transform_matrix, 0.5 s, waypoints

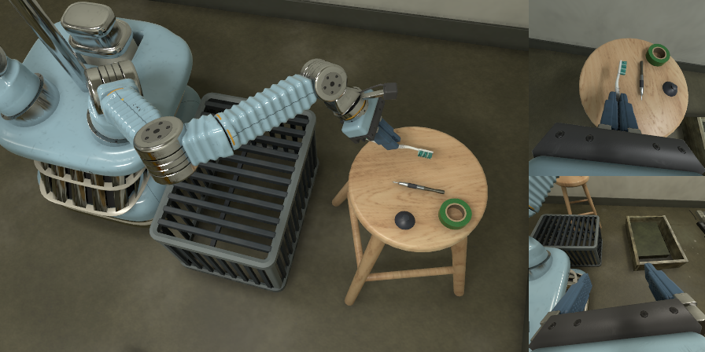R 438 -18 641, 6 76 -65, 98 9 19, 94. L 45 848 513, 3 65 -76, 100 -5 0, 7. Camera 568 849 1441, -37 -23 -90, -28 95 -13
right matrix: -0.198 0.979 0.055 0.438 0.646 0.088 0.758 -0.018 0.737 0.186 -0.650 0.641; gripper: 0.094
left matrix: 0.041 0.999 0.035 0.045 0.756 -0.054 0.653 0.848 0.654 -0.001 -0.757 0.513; gripper: 0.007

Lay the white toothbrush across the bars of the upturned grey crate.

right matrix: -0.199 0.978 0.056 0.438 0.645 0.088 0.759 -0.018 0.738 0.187 -0.649 0.641
left matrix: 0.458 0.800 0.387 0.097 0.611 -0.600 0.516 0.685 0.645 0.000 -0.764 0.505; gripper: 0.000
